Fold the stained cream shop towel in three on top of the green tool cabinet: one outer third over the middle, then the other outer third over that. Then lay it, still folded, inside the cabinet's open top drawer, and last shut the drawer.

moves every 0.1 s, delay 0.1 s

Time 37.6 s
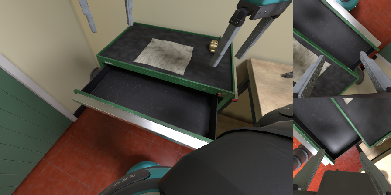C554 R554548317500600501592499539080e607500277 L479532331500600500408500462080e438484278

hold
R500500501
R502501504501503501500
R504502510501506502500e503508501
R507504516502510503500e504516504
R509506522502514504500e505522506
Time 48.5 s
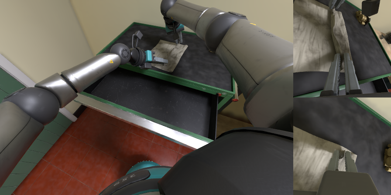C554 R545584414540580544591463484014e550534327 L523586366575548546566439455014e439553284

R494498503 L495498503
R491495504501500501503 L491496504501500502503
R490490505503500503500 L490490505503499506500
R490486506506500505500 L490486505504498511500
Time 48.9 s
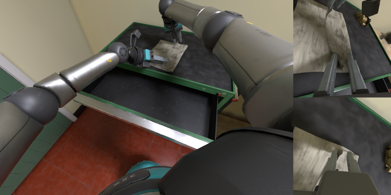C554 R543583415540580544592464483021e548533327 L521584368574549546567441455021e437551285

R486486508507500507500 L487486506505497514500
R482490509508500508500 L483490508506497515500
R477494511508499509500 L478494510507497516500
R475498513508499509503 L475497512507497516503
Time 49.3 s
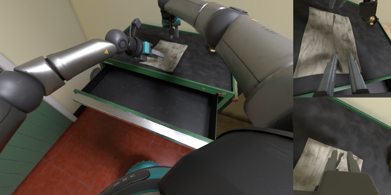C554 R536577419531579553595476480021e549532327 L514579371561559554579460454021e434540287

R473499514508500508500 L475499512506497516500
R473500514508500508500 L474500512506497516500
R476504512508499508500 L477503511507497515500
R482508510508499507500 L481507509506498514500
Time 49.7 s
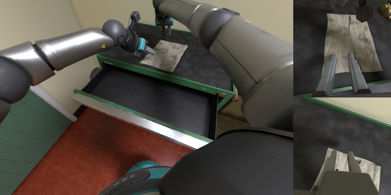C554 R524577424520576562597491479024e544533327 L503579376543565562588485455024e433535288

R490509506506500505500 L490510505504498510500
R496509502504500503500 L497509502503499506500
R500506500 L501507500
R501502500 L501502500500500501500
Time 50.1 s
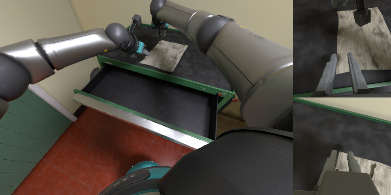C554 R520581426515572568598500479024e545536327 L499582378533566567590500456024e434535288

hold
hold
hold
hold
R500504500 L498504501
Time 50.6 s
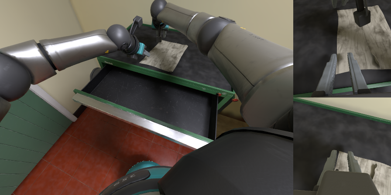C554 R520581426515572568598500479024e545536327 L499582378533567567590500456024e434535288

R499508500 L497508502
R498511500 L495512503
R498512500 L496513504
R500512500 L497512503
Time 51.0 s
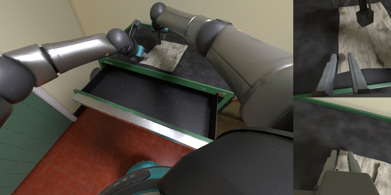C554 R520585426515572568598500479024e544538327 L498587379533567567590500456024e435537288

R500510500 L499510501
R500508499 L500508500
R500506499 L500506500
R500506499
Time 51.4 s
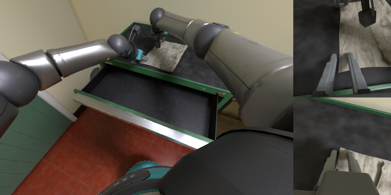C554 R520588426515571569598500479024e544539327 L497590380533566567590500456024e435539288

R500506500
hold
hold
R501505499499500501492 L501504500499500501492
R503504499499500501485 L502503499499500501485
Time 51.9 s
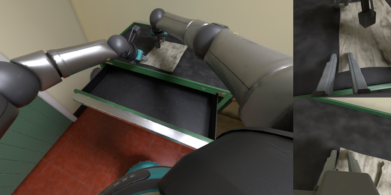C554 R520588426515571569598500479020e544539327 L498590380533566567590500456019e435539288

R503504499 L502503499
R503504499499500500494 L501503499500499500495
R503504499499500500495 L502503499
R503504499 L502504499
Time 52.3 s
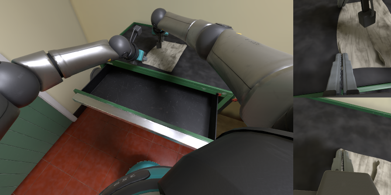C554 R521587426515571569598500480002e546539326 L499590379533566568590500456002e435540288

hold
R503504500
R503503500 L502503499
R502501500 L501501499
R501496500 L500496500
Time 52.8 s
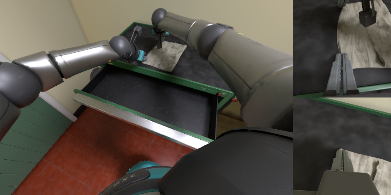C554 R521587426514571569598500480002e546539326 L499590379533566568590500456002e436540288

R500489500 L500489500
R502479498 L503479498e498485502
R505474496 L506474496
R507478495 L507478496
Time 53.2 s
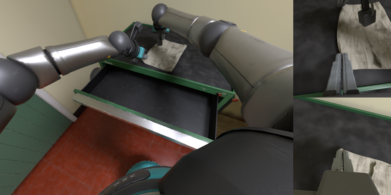C554 R522582425515572568598500479002e550536326 L500584378533566567590500456002e435535288

R507487496e511500499 L507487496
R505494498e506503499 L505493498
Re503500499
hold
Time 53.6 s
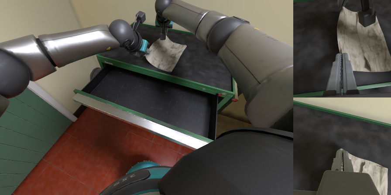C554 R525576424515572568598500479002e553536326 L502578377533566567590500457002e435533289

hold
hold
R503500499500500503500 L503500498501502502500
R508500497502500506500 L508499496502504505500
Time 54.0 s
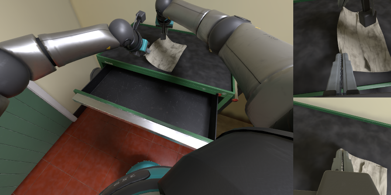C554 R524576424514572568598500479002e554536326 L502578377533566567590500456002e435533289

R515499494504499510500 L515498493504506508500
R520498492505499514500 L520498491505509511500
R523497490505499517500 L522498490506510513500
R523498490506499517500 L523498489507511513500
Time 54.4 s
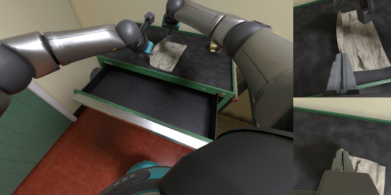C554 R531576421501569572596518481002e571538320 L509578374531567568584515447002e439530291

R524499490506499517500 L523500489507511513500
R523501489506499517500 L522503489507510513500
R523505489506499517500 L523506488507511513500
R522510490507498517500 L522510488507511513500
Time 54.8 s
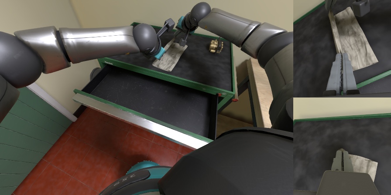C554 R542576416483561577589544485002e588539309 L519578369529565570569537437002e446528292

R520513491506498517500 L519513490506510513500
R517514492505499515500 L516515491505509511500e515499502
R512511494504500511500 L511512494504507508500
R507508496503499507507 L507509495503504505507
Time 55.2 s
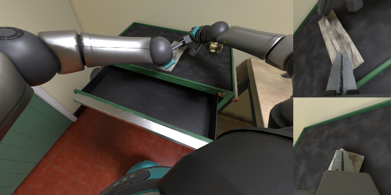C554 R550581411468549581576564491002e596539302 L527584365528564572551553433002e452528293

L504504498502502503500
R502502499501500501511 L503502498500501501509
hold
R502499499500500500504 L501500499500500500504
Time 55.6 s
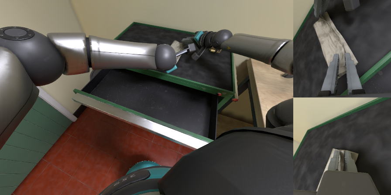C554 R551583411465546582573568493014e597539300 L529585364528563572547556432014e453528293

R506497498499500499500 L505498497
R509496495498501498503 L509495495499499499503
R509492495495502495500 L510491495496495495500
R507489496491503491500 L508488496493492492500
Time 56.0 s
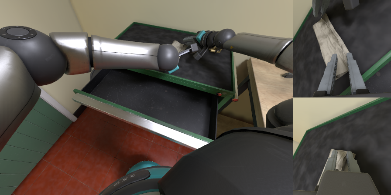C554 R554582409467548581574566490021e598536299 L531584362528564572549555432021e455528293

R502489498488504489500 L503489499492491491500
R497493500487504488503 L498491502492491491503
R494496503487504488500 L494495504492490491500
R492498504487504488500 L492497505492490490500
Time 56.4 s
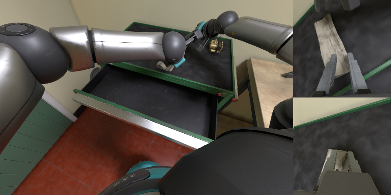C554 R555577409482566573583550476024e593535305 L532579362527569568565539435024e455527293

R491500504487505488500 L490498505492491490500
R490501505487505487500 L489499506492491491500
R489501505487504487500 L489500506491490491500
R490501504487504488503 L490501506491490490503
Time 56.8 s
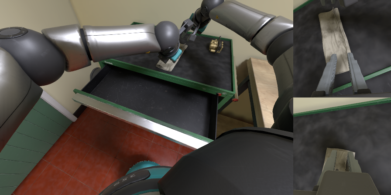C554 R551577412500580560589528463024e579535317 L528579364528573563578521441024e453529293

R491504503487504488500 L491503505492491490500
R492507503488504488500 L492507504493491491500
R496509501492503491500 L495510503494493494500
R499509500495502494500 L498510501496496496500
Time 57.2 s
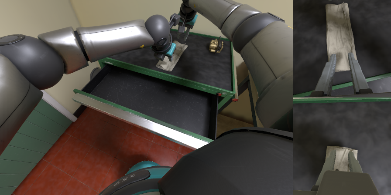C554 R547579413518588544589505455027e561533325 L524581366530576558587503452027e452532292

R502506499
R500502500 L500502500
hold
hold
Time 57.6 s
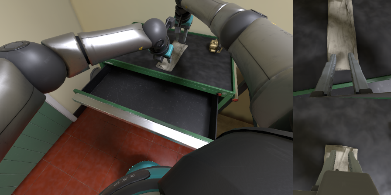C554 R547581413522588542589500454027e559533325 L524583366530577557588500453027e451533292

R499505499500500500508 L501505502500500500508
R499510498500500500521 L502509504500500500522
R500511498 L502510504
R500508499500500500525 L501509503500500500523
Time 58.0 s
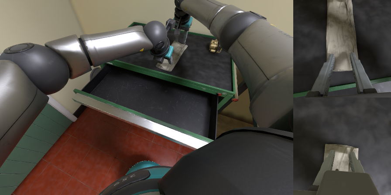C554 R547584413522588542589500454041e559534325 L524585368530577557588500453044e453535292

R499507499 L500508501
R499507500 L500507500
R500508500 L500507500
R500508500 L500508500
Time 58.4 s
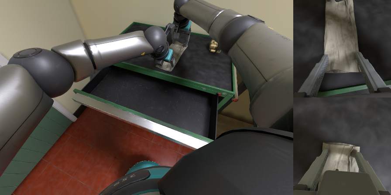C554 R547587413522588542589500454062e559535325 L525589368530577557588500453062e454537292

R500505500
L500505500
hold
hold
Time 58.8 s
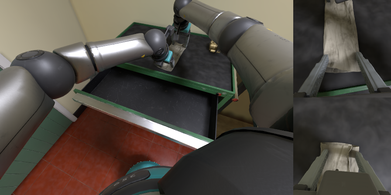C554 R547588413522588542589500454062e559536325 L525589368530576558588500453062e454537292

R500503500499500500490 L500504501499500500490
R500503499499500500490 L501503501499500500490
R500502499499500499490 L501503502499500500490
R501502498499500499490 L501503501499500500490
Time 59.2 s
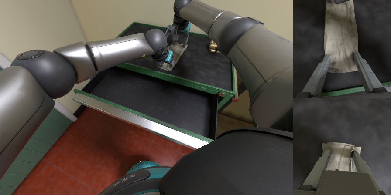C554 R546587413521588542589501454048e560536325 L525589369530576557588501453052e454537292

R500503498500500500490 L501503501499500500490
R500503498500501500490 L501503502499500500490
R501502498499500499490 L501503502499500500490
R501502498499500499490 L501503501499500499490
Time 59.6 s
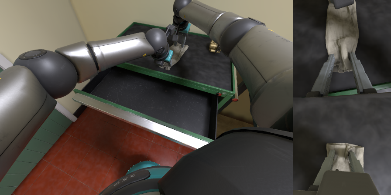C554 R546588412522588542589501454028e560536325 L525589369530576557588501453033e455537292

R501502498499500500490 L501503501499500500490
R501502498499500500490 L501503501499500500490
R500502499499500500491 L501503501500500500490
R500502500500500500494 L501502500500500500492
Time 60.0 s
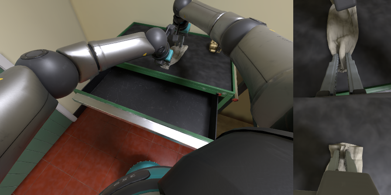C554 R546588411522588542589500454010e561536324 L525589370530576557588500453013e456537292

R500501500500500500495 L500502500499500500493
R501500500 L500500500
R500496500 L499496500
R500492500 L499492500
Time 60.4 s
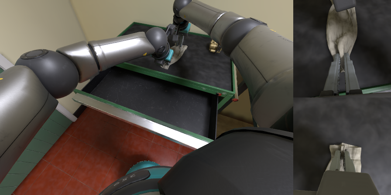C554 R546587411522588542589500454008e561536324 L525589369530577557588500453008e456536292

R500485500 L500485500
R500479500 L500479500
R499475500 L500475500
R499474500 L500474500
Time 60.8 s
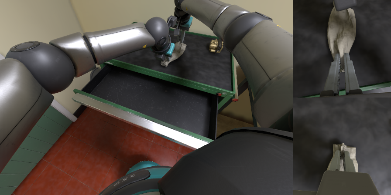C554 R546579411522588542589500454008e562532325 L525580370530577557588500453008e455532293

R500479500 L500479500
R500487500 L500486500
R500494500 L500494500
hold
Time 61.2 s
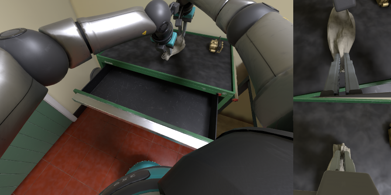C554 R546572411522588542589500454008e561529325 L525574370530577557588500453008e455529293

hold
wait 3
R500500496500503500500 L497500497500502500500
R501499489500506500500 L494499494500505500500
R501498479500510500500 L488498489500510500500
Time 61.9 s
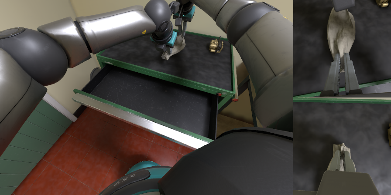C554 R546572410523588541587500451008e563529324 L524574369531577556587500451008e452529293

R501498470499513500500 L484497483500514500500e467498495
R501498465499516499500 L481497480500516500500
R500497462500518499500 L479497479500517500500
R500498460500518500500 L480498479500518499500
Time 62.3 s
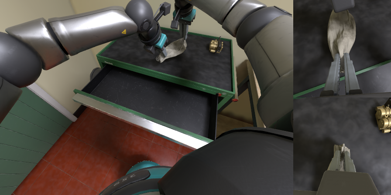C554 R546571396531588536575500434008e570531322 L517573361542577549575500434008e437529290

R500498460499518500500 L481498480500518500500
R499499459499518500500e509499496 L482499480500518500500
R497499459500518500500e508494497 L481500481499518500500
R496499457500518499500e509491496 L482500481500518500500
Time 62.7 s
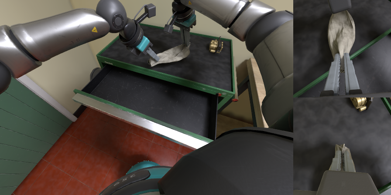C554 R546571378539588527555501417005e575530320 L509572352554576536555500417007e426532285

R495499456499518500500e506486498 L483501480500518500500
R494500455499518500490e506480498 L484501480500518500500
R493501454499519500500 L484501480500519500500
R491502453500519500500 L484502480500518500500
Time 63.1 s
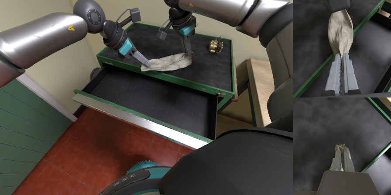C554 R545572359545588516532500405005e578524318 L501573344562576520531500405005e420535281

R490503453500519500500e500483499 L485505480500518500500
R489506453499518500500e498484500 L486508481500518500500
R488511454499518501500e495486501 L487512481500518501500
R487516454500519501500e495485501 L488516482500518501500
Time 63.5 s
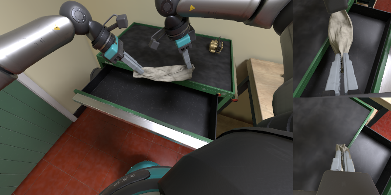C554 R541574338547588503506500400005e577517318 L495575335565576503505500400005e417538279

R487521456500518500500e492487503 L490522484500517500500
R490531465500515500500e490500505 L492531488500514500500
R493540475500512500500e492513506 L495540492500511500500
R496547486500509500500e493521506 L498547498500508500500
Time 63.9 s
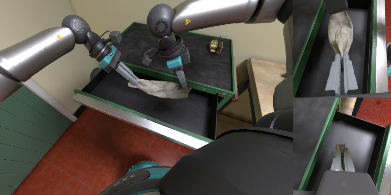C554 R537585321547588492482500402005e573517320 L491586329564576488482500402005e419544278

R499548494500505500500e491521506 L499548501500505501500
R500544498500503500500e494522504 L500544502500503501500e510508501
R501538499e496521502 L500537502e512516500
R502532499 L498532502e511520498
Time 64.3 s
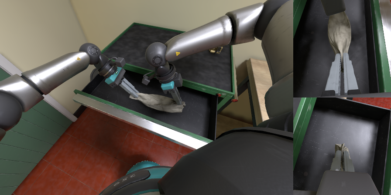C554 R536605318546588488475500403005e570526322 L491606329562577483474500403005e424552279

R501524500 L499525501
R501518500 L498518500
R501512500 L499512500
R501506500
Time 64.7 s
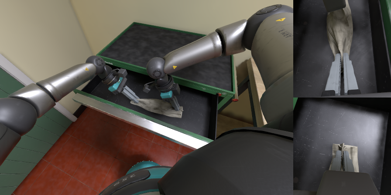C554 R536615318546588488475500403005e569531322 L490616329562577483474500403005e427556278

hold
L500501500
hold
R500501499500500500512 L500501500500500500512
R501501499
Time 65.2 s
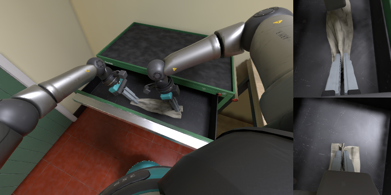C554 R536615318545588488475500403006e569531322 L490616329562577483474500403005e427556278

R502501500500501500523 L499501501500500500528
R502500500 L498500501
R502499500500500500525 L498500501500500500527
hold
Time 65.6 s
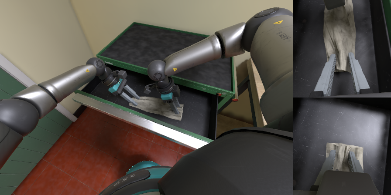C554 R537616318545588488474500403037e569531322 L489617329562577483474500403037e427556278

R501500500500500500525 L499500500500500500525
R502500500 L498500500
R502499499
R501495499 L499495501
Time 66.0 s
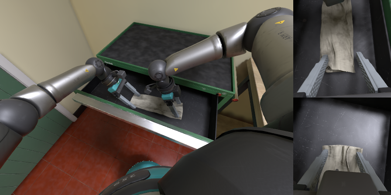C554 R538615318545588488474500403067e570531322 L489617330562577483474500403066e427556278

R500488500 L500488500
R499478500 L500478499
R499468500 L500469497
R499460500500500501500 L499462493
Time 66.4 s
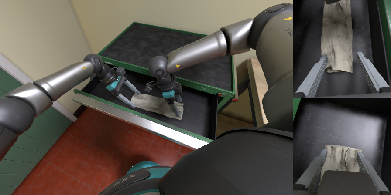C554 R538608318545588488474500403067e572526321 L489610329562577484474500403066e424552278

R499455500500500502500 L498459487500500500491
R499454500501500504500 L497463477501500501500
R499457500501500505500e515479490 L496470467501500501474
R499466500501500506500 L495483459501500501500
